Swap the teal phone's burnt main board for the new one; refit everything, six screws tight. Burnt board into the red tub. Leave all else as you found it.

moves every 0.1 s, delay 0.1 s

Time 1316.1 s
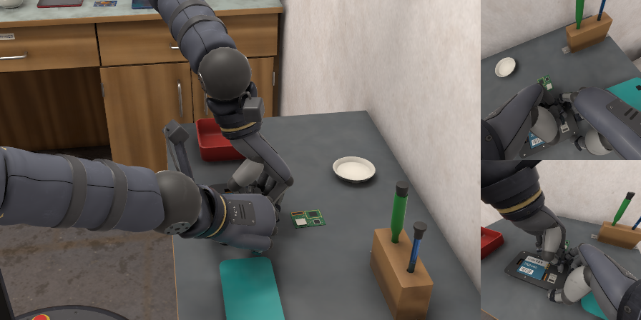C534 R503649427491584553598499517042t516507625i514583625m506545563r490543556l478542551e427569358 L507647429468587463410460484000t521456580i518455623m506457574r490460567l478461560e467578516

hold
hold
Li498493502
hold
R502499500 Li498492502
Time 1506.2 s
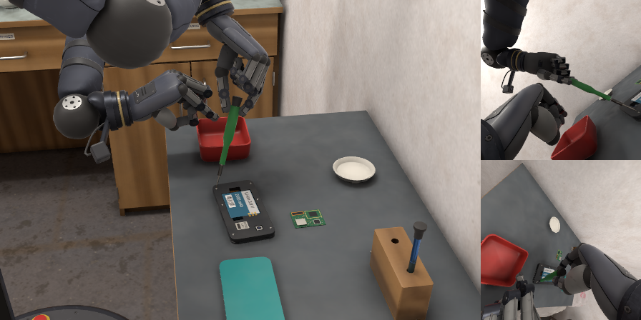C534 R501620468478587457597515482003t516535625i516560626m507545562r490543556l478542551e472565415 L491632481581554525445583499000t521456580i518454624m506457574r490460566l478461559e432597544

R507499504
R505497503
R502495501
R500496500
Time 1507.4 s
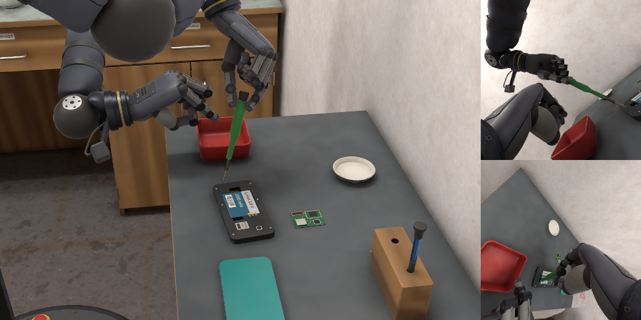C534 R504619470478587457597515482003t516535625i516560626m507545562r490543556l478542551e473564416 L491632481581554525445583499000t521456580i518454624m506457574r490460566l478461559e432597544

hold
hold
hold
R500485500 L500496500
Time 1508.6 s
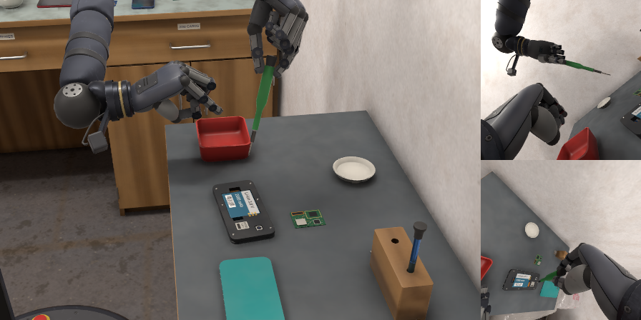C534 R515598458479588457597515483003t516535625i516560626m507545562r490543556l478542551e483541404 L493626477582554519445583503000t521456580i518454624m506457574r490460566l478461559e434596546

R527494463508493498500 L505494486500507499500
R526498462510493497500 L505495487500507500500
R527500462511492496500e479503455 L506495488500506500500
R526501462511492496500e477503458 L506494488500506500500
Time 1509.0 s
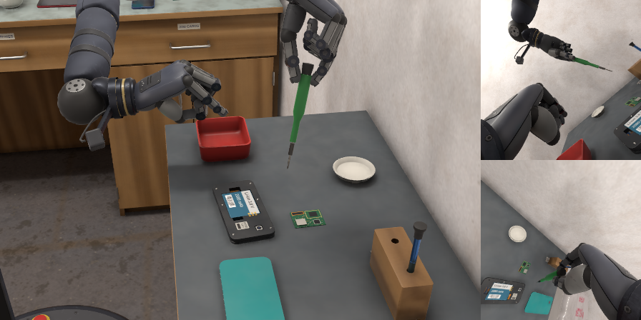C534 R527595442485593466599514493003t516535625i516560626m507545562r490543556l478542551e478536386 L495624471584553511446584508000t521456580i518454624m506457574r490460566l478461559e437596545

R526501462510492496500 L505494488500506500500
R526500462510492496500 L505494488500506500500
R526501462511492497500 L506494488500506500500
R527500462511492497500 L506494488500507500500
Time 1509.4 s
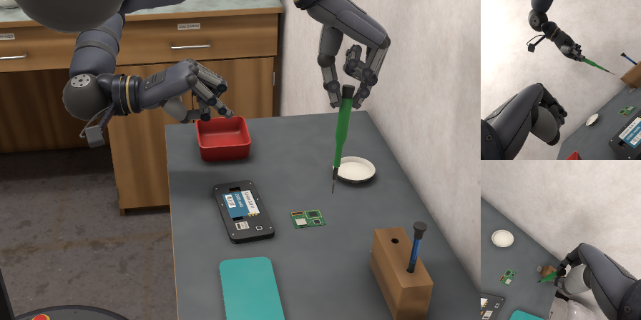C534 R540596424494598481599507509003t516535625i516560626m507545562r490543556l478542551e466537367 L498621465585553503447584514000t521456580i518454624m506457574r490460566l478461559e441594545

R527501462511492496500 L506495488500507500500
R525504465510493496500 L506495488500506500500
R521507470509494497500 L505495489500505500500
R513511482505496498500e496502497 L503496493500504500500
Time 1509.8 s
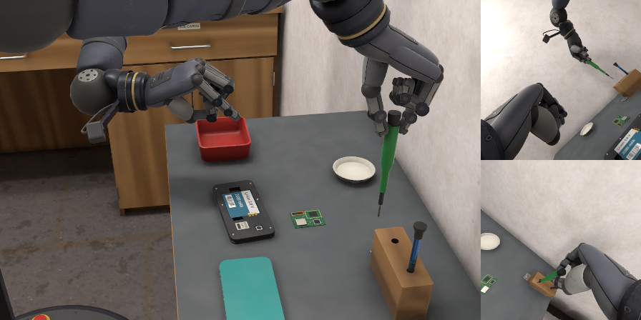C534 R550597410500600494598501519003t516535624i516560626m507545562r490543556l478542551e461537362 L500619460585553496448584518000t521456580i518454624m506457574r490460566l478461559e444593545

R505515493e498504500
R501511500e500502501
Re499501500
hold
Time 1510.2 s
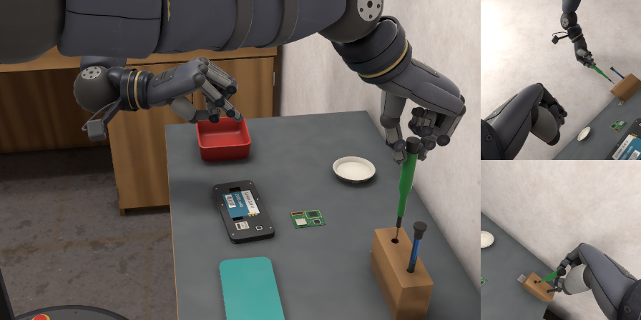C534 R553602406501600499597499523003t516535625i516560626m507545562r490543556l478542551e460538361 L501618458584553493449584520000t521456580i518454624m506457574r490460566l478461559e445593545

hold
R499504500502500500500
R500508501
R500511501502500500500
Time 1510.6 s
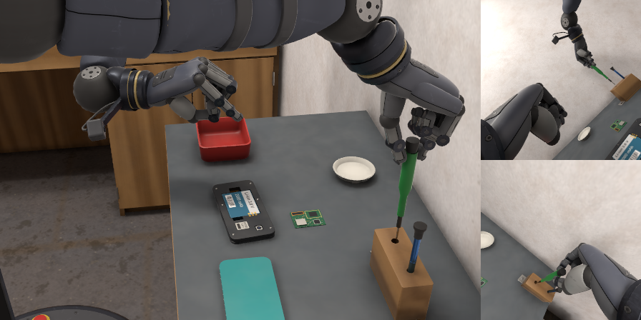C534 R553602406502600500597498523003t516535625i516560626m507545562r490543556l478542551e460539361 L501618458584553493449584520000t521456580i518454624m506457574r490460566l478461559e445593545

R500511501
R499513500
R499513500
R500513500
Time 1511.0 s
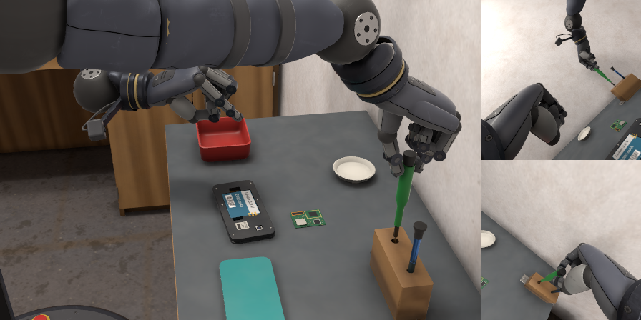C534 R553607406502600502597498523003t516535625i516560626m507545562r490543556l478542551e460541362 L501618458584553493449584520000t521456580i518454624m506457574r490460566l478461559e445593545

R500512500
R500508501
R500502500
hold
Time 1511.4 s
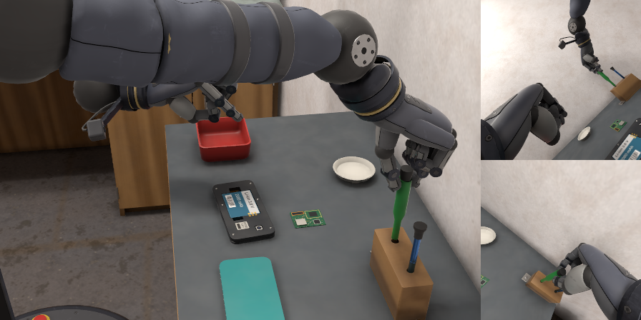C534 R553612406502600502597498523003t516535625i516560626m507545562r490543556l478542551e460544363 L501618458584553493449584520000t521456580i518454624m506457574r490460566l478461559e445593545

hold
R500499499
hold
R501500499
hold
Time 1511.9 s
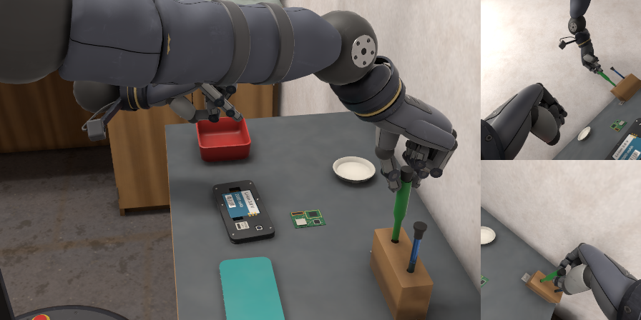C534 R553612406502600502597498523003t516535625i516560626m507545562r490543556l478542551e460544363 L501618458584553493449584520000t521456580i518454624m506457574r490460566l478461559e445593545

R500500500
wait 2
R499501501
hold
R499501501
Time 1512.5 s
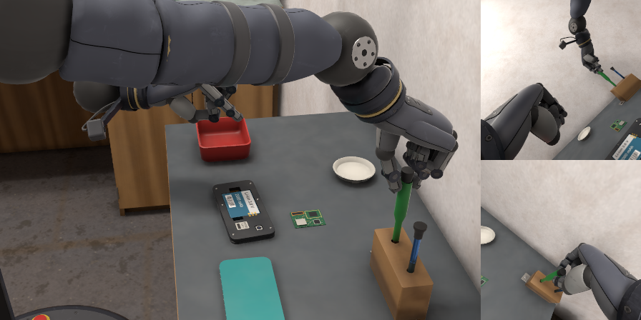C534 R553612406502600502597498523003t516535625i516560626m507545562r490543556l478542551e460544363 L501618458584553493449584520000t521456580i518454624m506457574r490460566l478461559e445593545

R500501500
R500501500
hold
hold
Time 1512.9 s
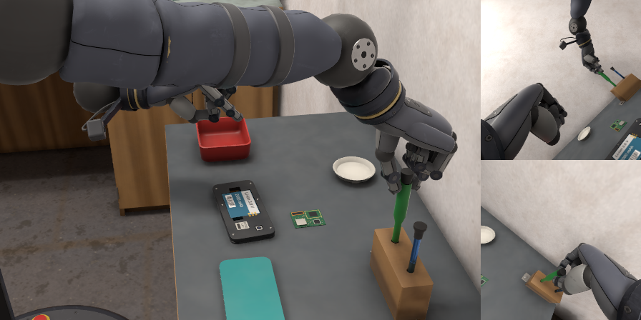C534 R553613406502600502597498523003t516535625i516560626m507545562r490543556l478542551e460544363 L501618458584553493449584520000t521456580i518454624m506457574r490460566l478461559e445593545

hold
R500500501
R500501501
R500502500
R500502500
R499502500
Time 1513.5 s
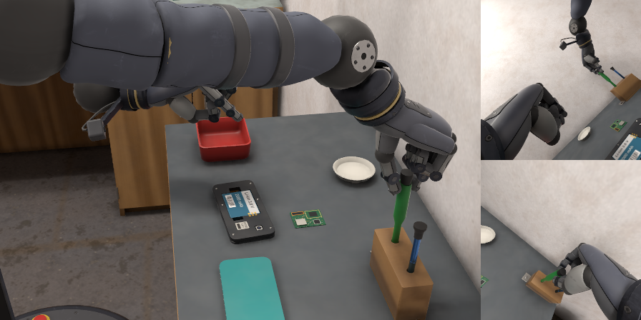C534 R553614406502600502597498523003t516535625i516560626m507545562r490543556l478542551e460544364 L501618458584553493449584520000t521456580i518454624m506457574r490460566l478461559e445593545

hold
hold
hold
R500505500
R500509500
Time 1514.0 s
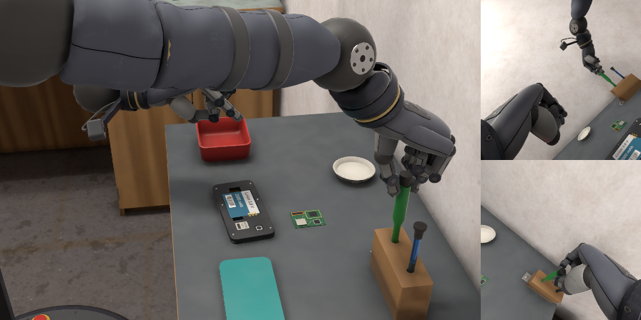C534 R553614406502600502597498523003t516535624i516560626m507545562r490543556l478542551e460544364 L501618458584553493449584520000t521456580i518454624m506457574r490460566l478461559e445593545

R500509501
R501506500
R500504500
hold
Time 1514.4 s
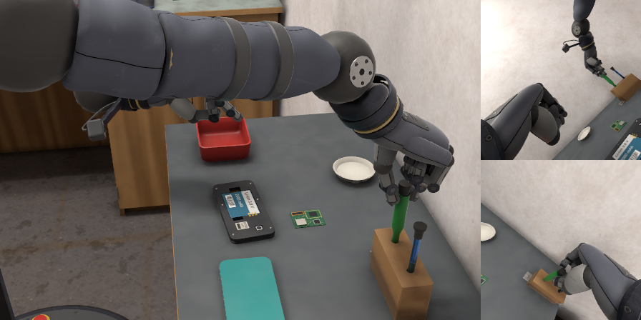C534 R553618406502600502597498523003t516535625i516560626m507545562r490543556l478542551e460546365 L501618458584553493449584520000t521456580i518454624m506457574r490460566l478461559e445593545

hold
hold
Rt501505499i500494498
Rt500499500i500499500
Rt500499500i500502500
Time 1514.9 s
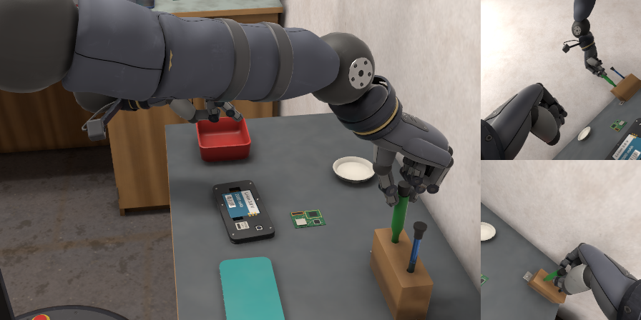C534 R553618406502600502597498523003t516535625i516560626m507545562r490543556l478542551e460546365 L501618458584553493449584520000t521456580i518454624m506457574r490460566l478461559e445593545

Rt500498500i500503500
Rt500497500i500504500
Rt500492500i500507500m500500502r500499502l500499501
Rt500489500i500509500m500499507r500498506l501498505
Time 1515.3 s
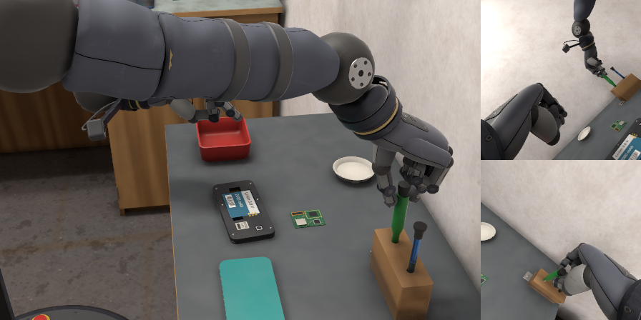C534 R553618406502600502597498523008t516531625i516564626m507545562r490543556l478542551e460546365 L501618458584553493449584520000t521456580i518454624m506457574r490460566l478461559e445593545

Rm500498508r500499504l501499504
Ri499504500m500499508r500497504l501498504
Rm499500505r500498504l501499504
Rm499501504r500499505
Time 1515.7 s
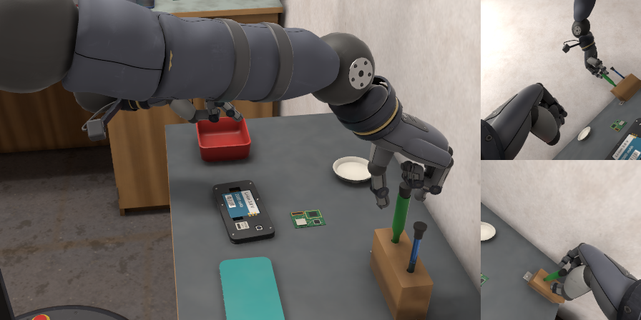C534 R553618406502600502597498523021t515522625i516572626m507543570r490541561l478540555e460546365 L501618458584553493449584520000t521456580i518454624m506457574r490460566l478461559e445593545

Rl500501503
Rl500500502
hold
hold
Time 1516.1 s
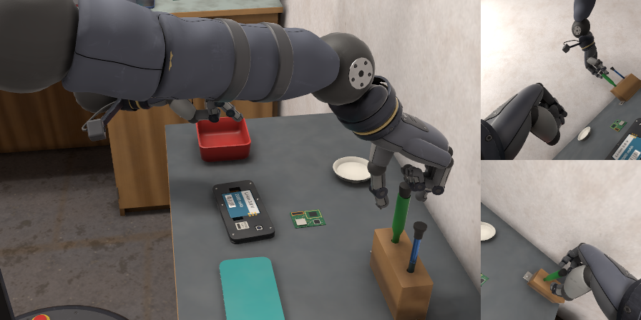C534 R553618406502600502597498523022t515521625i515573626m506544574r490540566l478539559e460546365 L501618458584553493449584520000t521456580i518454624m506457574r490460566l478461559e445593545

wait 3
R500485500 L501501498497498507500
R498472500e499485491 L502503496493497513500
R490472503506500502500 L501503494492496515500
R479484507512500504500 L501503495493496515500e499501494
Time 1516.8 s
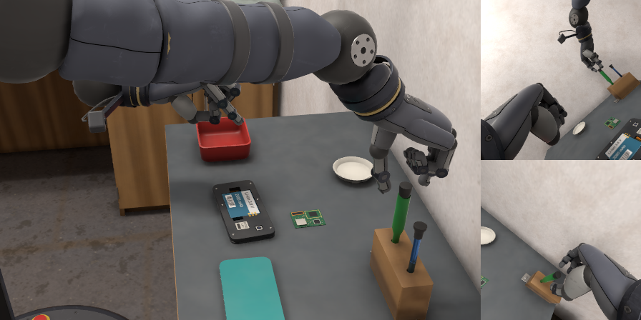C534 R552611406502600503597498523022t515521625i515573626m506544574r490540566l478539559e460543363 L502619457577563492438578513000t521456580i518454624m506457574r490460566l478461559e444593544

R472496509516499505500 L501503495493497515500
R469506509517499505500 L503503495492497515500
R469510510518500505500 L502504494492496516500
R468511511518500506500 L502504495492496516500
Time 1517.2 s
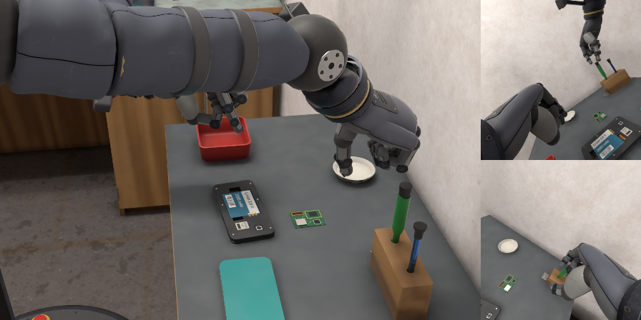C534 R540610411495597525597499523022t515521625i515573626m506544574r490540566l478539559e452543356 L502621454562578488422562502000t521456580i518454624m506457574r490460566l478461559e443594542

R466515511518499506500 L502503496493496515500
R465519511517499505500 L503503496493497515500
R467525509512500504500 L503504495492497515500e503500494
R469529508507500502500 L503504495492496515500e504499494
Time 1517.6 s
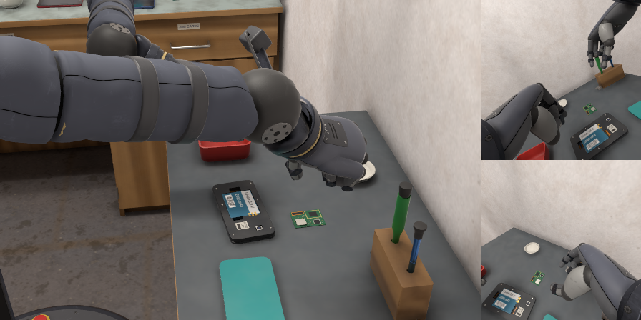C534 R525616417488587549597500524022t515521625i515573626m506544574r490540566l478539559e442548352 L502623452543588482410542492000t521456580i518454624m506457574r490460566l478461559e442595539

R473531507504500501500 L503504496493496515500
R475533506 L503504496493496515500
R475534506 L503505496493497515500
R476531505e493510502 L503505496492497516500
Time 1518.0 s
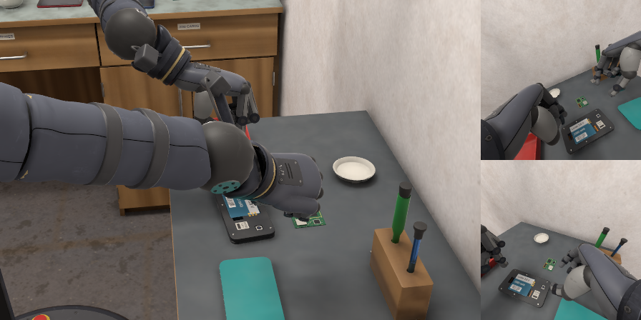C534 R513632420487584553597500523022t515521625i515573626m506544574r490540566l478539559e435556352 L502626449521594473403517482000t521456580i518454624m506457574r490460566l478461559e443595535

R485519503 L503505496492496516500
L503504496493496514500
L502503498496498508500
hold
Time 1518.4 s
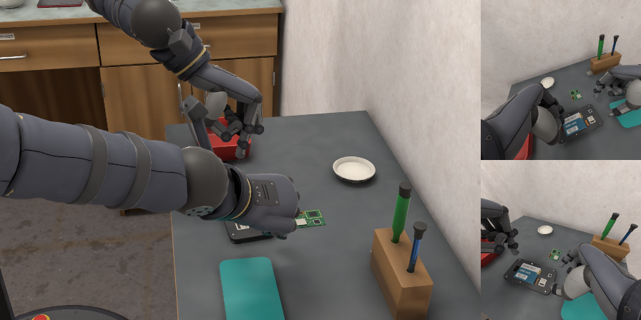C534 R509637421487584553597500523022t515521625i515573626m506544574r490540566l478539559e434557352 L503628447505593465403496477000t521456580i518454624m506457574r490460566l478461559e444595533

hold
L499499500500500500500
R500500500
L500500500t500500508i498490503
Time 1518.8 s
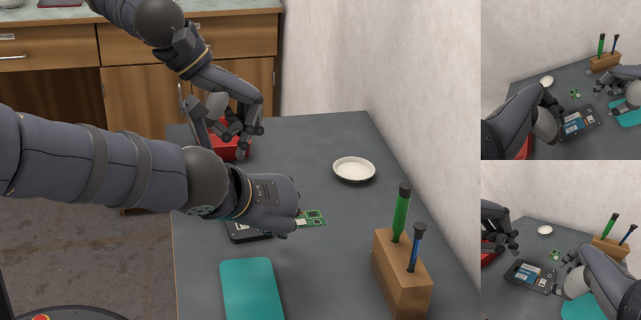C534 R509636421487584553597500523022t515521625i515573626m506544574r490540566l478539559e434557352 L503628447504593464403495477000t521456580i518454624m506457574r490460566l478461559e444595532

Lt498508528i497471505
Lt496531543i497453502
Lt495554534i499451497l501500500
Lt497545518
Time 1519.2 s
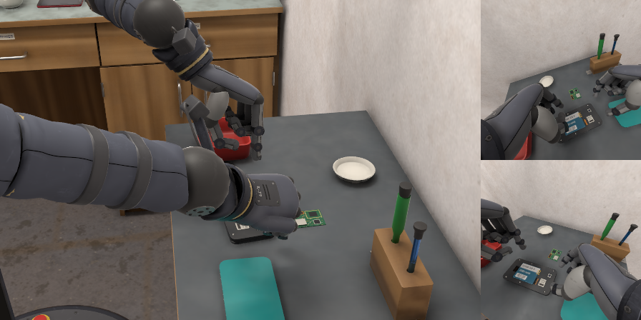C534 R509637421487584553597500523022t515521625i515573626m506544574r490540566l478539559e434557352 L503628447504593464403495477017t518470616i515420629m506457574r490460566l478461559e444595532

Lt498529502
Lt499512498
Li500496499
R500500501t499498500i500502500 L500500500t500495501i500503501
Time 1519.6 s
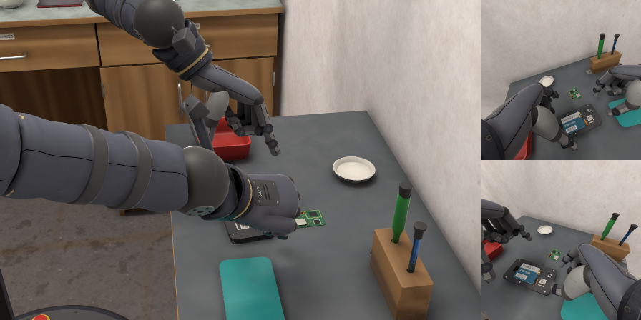C534 R509637421487584553597500523022t515521625i515573626m506544574r490540566l478539559e434557352 L503628447504593464403495477068t515510624i515398625m506457574r490460566l478461559e444595532

R499504503t499489500i500510500 L501506497t500492501i500505501
R498509505t500481500i500518500 L502512494t500492501i500505501
R498512507t500479500i500521500 L502516493i500504500
R499511506 L502516492t500494501i500505501m500500499r500500499
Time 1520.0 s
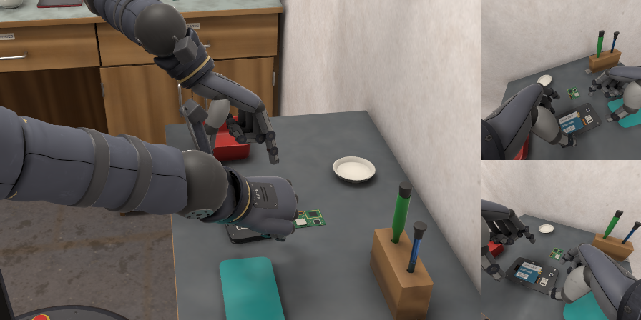C534 R508639423487584553597500524041t515508625i515586626m506544574r490540566l478539559e434558353 L503631445504593464403495477059t515503624i515402626m506457574r490460566l478461559e443595531

R499507504 L501516492t499500500i500501500m500499500r500500499e502499493
L501516492t500501500r500501500
L502516493r500500501
R500500500 L502515493
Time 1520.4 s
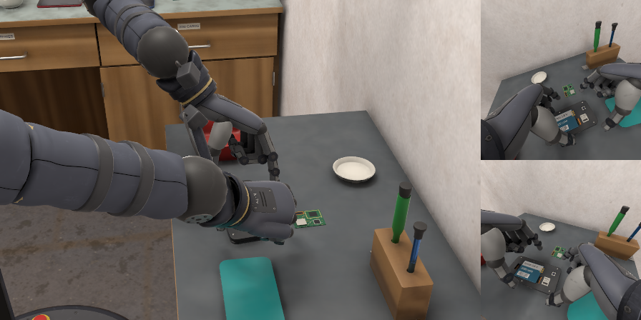C534 R508642424487584553597500523057t515498625i515596626m506544574r490540566l478539559e434560355 L504638442504593464403495477057t515502625i515404626m506456574r490460566l478461559e444594528

L501509495m500501500
hold
hold
hold
hold
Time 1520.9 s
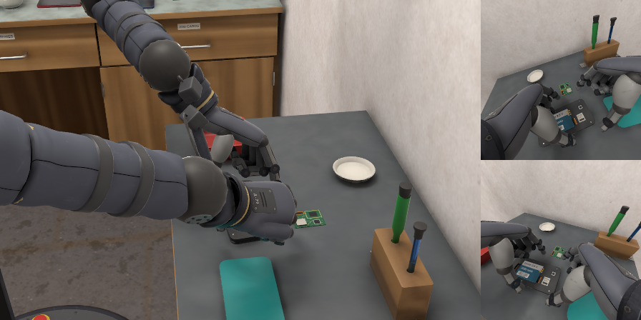C534 R508642424487584553597500523057t515498625i515596626m506544574r490540566l478539559e434560355 L504642440504593464403495477058t515503625i515404626m506457574r490460567l478461559e443594526

R498505505 L500507498502499498500
R497510510 L500514496503499496500
R497512510 L499515496
R498511508 L499511499501500499500
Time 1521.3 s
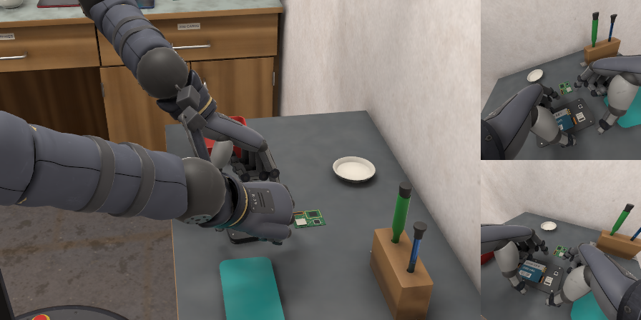C534 R508644426487584553597500523057t515498625i515596626m506544574r490540566l478539559e435562356 L505645440507594466403499476058t515503625i515404626m506457574r490460567l478461559e443595524

R498510506 L500509500
R498509503 L500507500
R499505501 L500504500
hold
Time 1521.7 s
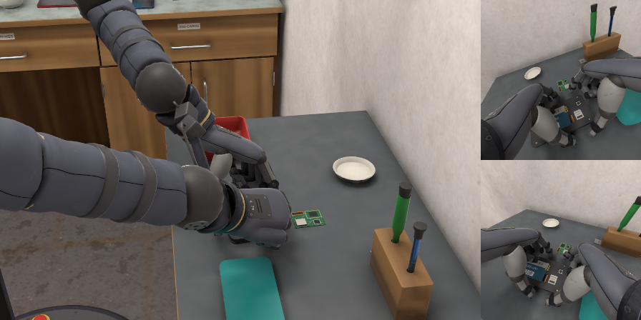C534 R507648429487584553597500523057t515498625i515596626m506544574r490540566l478539559e435565359 L505649439508594467403500476058t515503625i515404626m506457574r490460567l478461559e442595522

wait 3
Lt500497500i500503500
Lt500489500i500511500
Lt500489500
Lt500499500i500500499r500500499
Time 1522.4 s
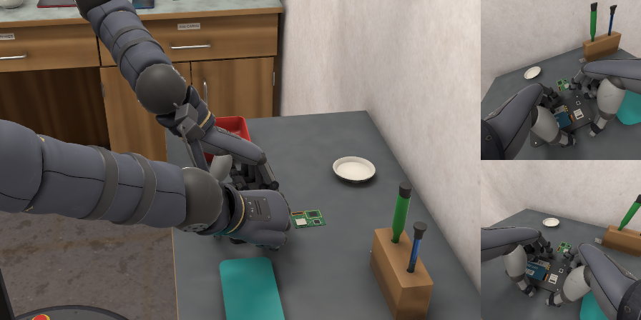C534 R507648429487584553597500523057t515498625i515596626m506544574r490540566l478539559e435565359 L505649439508594467403500476049t515498625i515410626m506457574r490460567l478461559e442595522

Lt500496500i500503500m500500499r500500498
Lt500490500i500510500m500500497r500500497l501500497
Lt500487499i501513500r500500497
Lt500488500i501511500m500500497r500500497
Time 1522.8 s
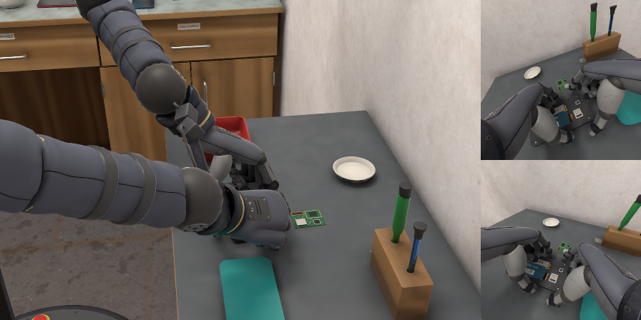C534 R507648429487584553597500523057t515498625i515596626m506544574r490540566l478539559e435565359 L505649439508594467403500477044t516494625i515413626m506457573r490460565l479461559e442595522

Lt500488500i501511500m500500497r500500497l501499497
Li501512500m500500497r500500497
Lt500488499m500500497r500500497
Lm500500497r500500497l500500498
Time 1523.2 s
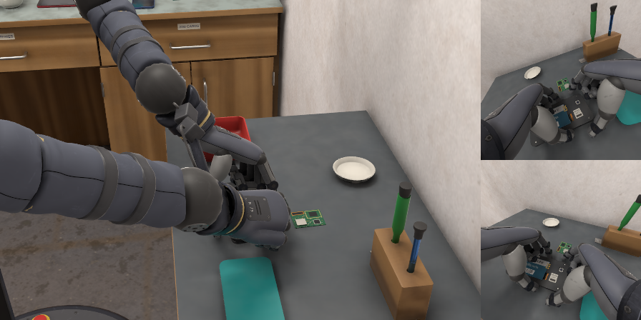C534 R507648429487584553597500523057t515498625i515596626m506544574r490540566l478539559e435565359 L505649439508594467403500476042t516492625i515414626m506457569r490460561l479460555e442595522

hold
Lm500500497r500499497l500500498
hold
L500501500
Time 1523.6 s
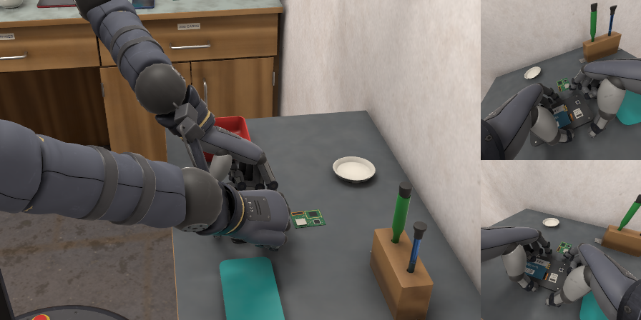C534 R507648429487584553597500523057t515498625i515596626m506544574r490540566l478539559e435565359 L505649439508594467403500476042t516492624i516414626m506457566r491460558l479460553e442595522

Lm500499498r499499499l500499499
hold
hold
Lm500499499r500498499l500499499
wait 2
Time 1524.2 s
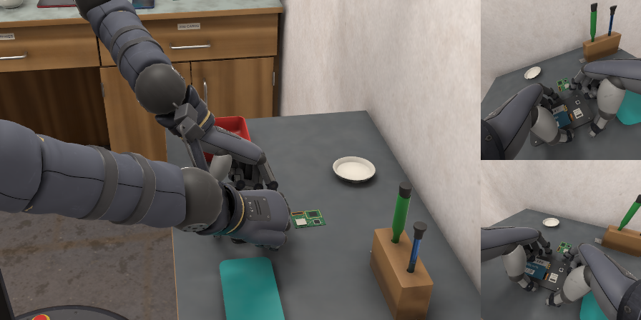C534 R507648429487584553597500523057t515498625i515596626m506544574r490540566l478539559e435565359 L504649439508594467403500476043t516492624i516414626m506455563r490458556l478459551e442595522

hold
hold
L500499500
L500498500
L500497500
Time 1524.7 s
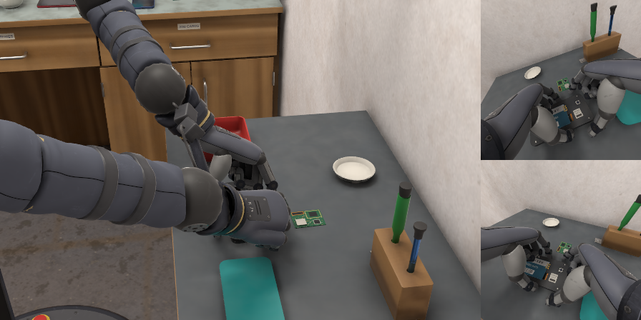C534 R507649429487584553597500523057t515498625i515596626m506544574r490540566l478539559e435565359 L504649439508594467403500476043t515492624i516414626m506455563r490457556l478458551e442595522

hold
hold
hold
hold
hold
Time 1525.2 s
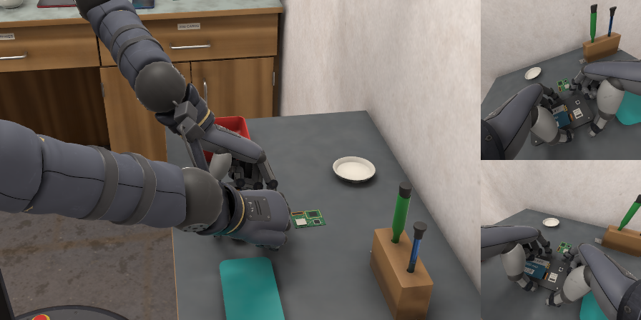C534 R507648429487584553597500523057t515498625i515596626m506544574r490540566l478539559e435565359 L504648439508594467403500476043t515492624i516414626m506455563r490457556l478458551e442595523

hold
R501501500
R502503500 Lt502488500i500512499
hold
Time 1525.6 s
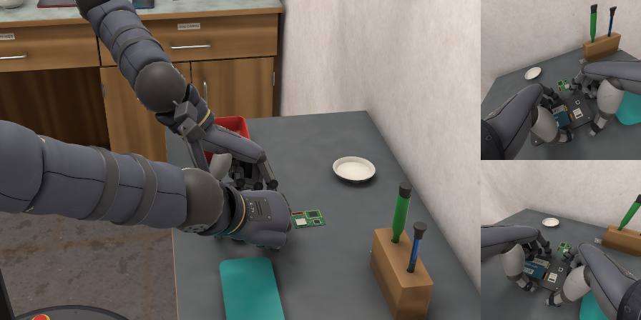C534 R507649428487584553597500523057t515498625i515596626m506544574r490540566l478539559e435565359 L504648439508594467403500476043t515492624i516414626m506455563r490457556l478458551e442595523

hold
hold
R499501500500500499500t500500499
hold
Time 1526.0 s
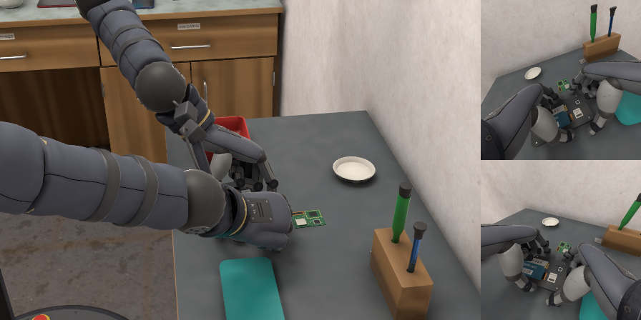C534 R508649428487584553597500523058t516497625i515596626m506544574r490540566l478539559e435566359 L504648439508594467403500476043t516493625i515415625m506455563r490457556l478458551e442595523

hold
Rt499500500
hold
hold
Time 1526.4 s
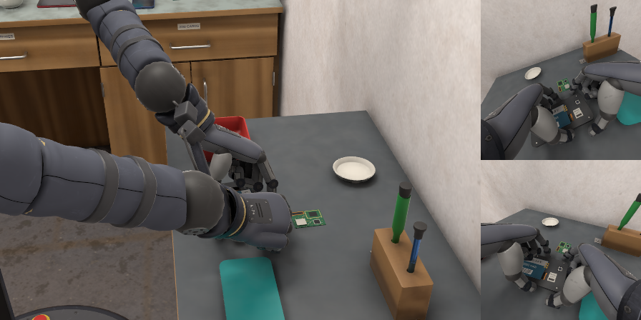C534 R507649428488584553597500523058t516497624i515596626m506544574r490540566l478539559e435566359 L504648439508594467403500476043t516493625i515415625m506455563r490457556l478458551e442595523

Rt498500500
R500500501
hold
Rt498501500 Lt500488500
hold
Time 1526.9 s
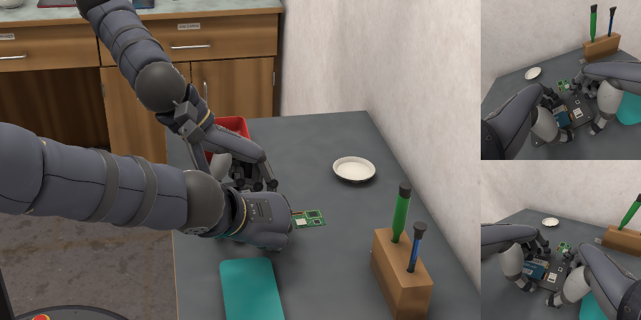C534 R508649428487584553597500523058t515497624i515596626m506544574r490540566l478539559e435566359 L504648439508594467403500476043t516493625i515415625m506455563r490457556l478458551e442595523

hold
Rt499510500i500493499
Rt500514500i500490499
Ri500490499
Rt499504500i500498500
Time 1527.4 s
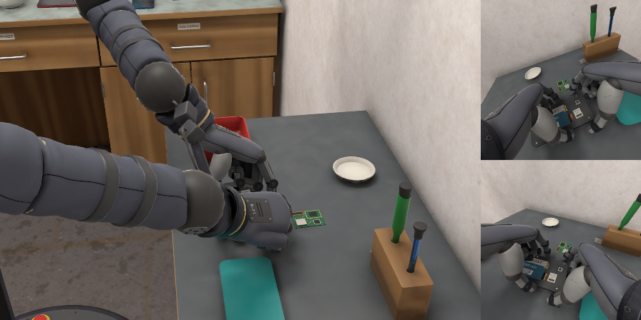C534 R507649428487584553597500523049t516502624i515590625m506544574r490540566l478539559e435566359 L504648439508594467403500476043t516493625i515415625m506455563r490457556l478458551e442595523

Rt499507501i500495501m500500498r500500499l501501499
Rt499511500i500491500m501500497r500500497l501500497
L500500500
Rt499512500i500491500m500500497r500500497l501500497 Lt499488499
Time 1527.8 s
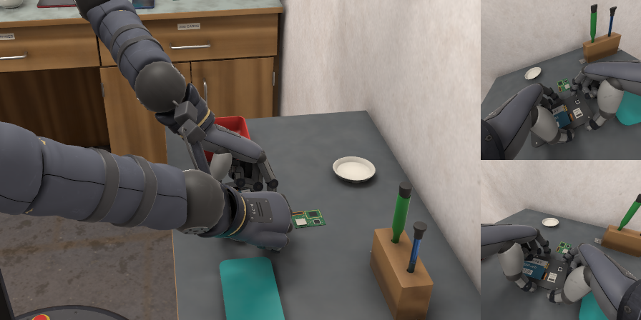C534 R507649428488584553597500523043t516507625i515585625m506544572r490540564l479539558e435566359 L504648439508594467403500476043t516492625i515414625m506455563r490457556l478458551e442595523

Ri501491500m500500497r500500497l501501497
Rm500500497
Rm500500497r500500497l500500498
Rt499512499m500500497r500501497l500500498
hold
